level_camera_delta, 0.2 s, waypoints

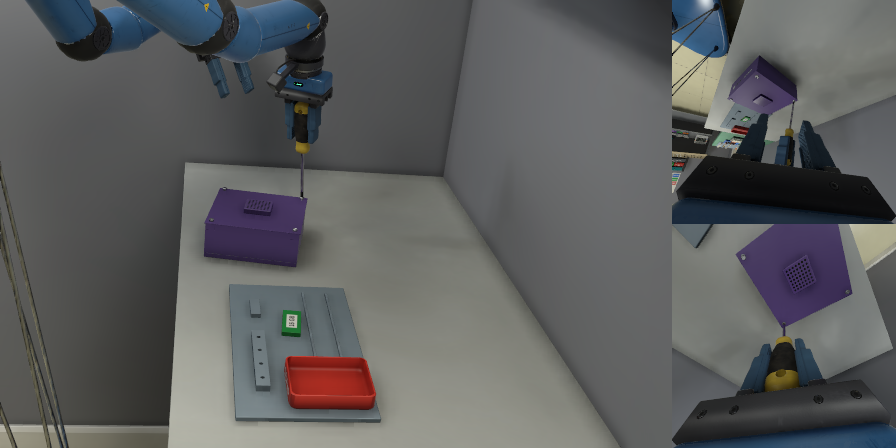R -6 520 1609, 7 99 14, -93 1 36, 32. L -147 484 1741, 42 80 -44, 81 -11 58, 44. Base. Camera 735, 4 40 92, 99 -11 0

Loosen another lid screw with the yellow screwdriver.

R502503500496442492468 L501501501500500500500 B500500500
